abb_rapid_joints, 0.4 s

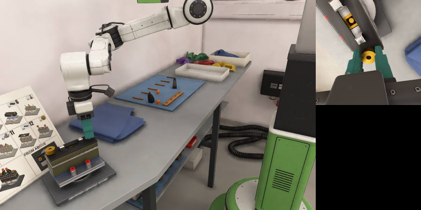R joints -24 75 -97 105 74 -88 78, 500 493 1001, -1 -1 -100, 80 -60 0, 25. Torso joints 551. Base. Camera -35 934 1397, 47 -78 -42, -86 -50 -3
MoveAbsJ [-24.3,74.6,-96.6,105.2,74.0,-88.1,77.6], vmax, fine, tool0;
g_MoveTo 25.5;
Set_torso [550.6];
Set_base [0.0,0.0,0.0];

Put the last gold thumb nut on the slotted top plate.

MoveAbsJ [-24.2,74.0,-96.2,105.2,73.6,-88.5,87.3], vmax, fine, tool0;
g_MoveTo 40.4;
